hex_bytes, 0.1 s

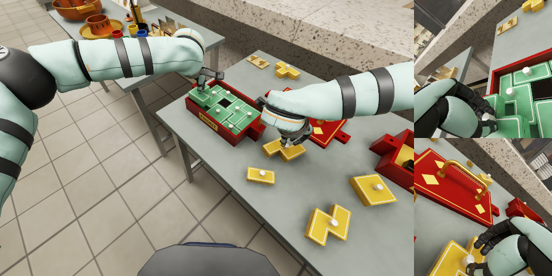R 237 412 260, -1 100 0, 96 1 26, 22, tips 12 23 105, 20 56 105, 5 57 105. L -26 373 451, -2 100 1, -11 0 -99, 7, tips 13 -29 104, 20 -48 106, 5 -49 105. Base. Camera 472, -1 83 56, 100 1 0

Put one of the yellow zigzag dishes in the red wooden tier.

8037F77FD800800800BB1800800800800800800800800800800800800800800800FFF800800800800800800800800800800800800
